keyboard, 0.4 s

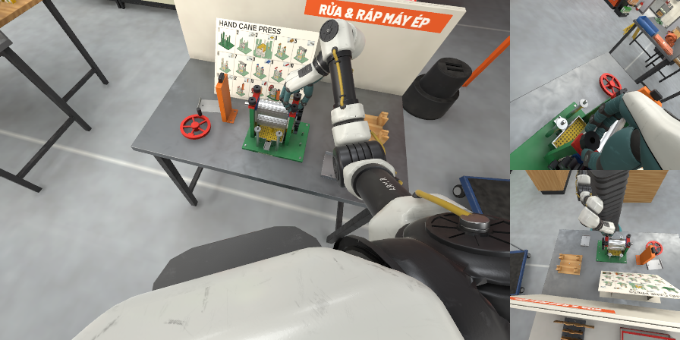R 128 516 524, 0 100 -1, -100 0 -3, 18, tips 15 29 124, 24 63 125, 7 62 125, -10 43 56, -22 42 51. Base. Camera 733, 0 87 48, 100 0 0

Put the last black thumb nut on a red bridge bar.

> d1 f2 s1 e33 x15
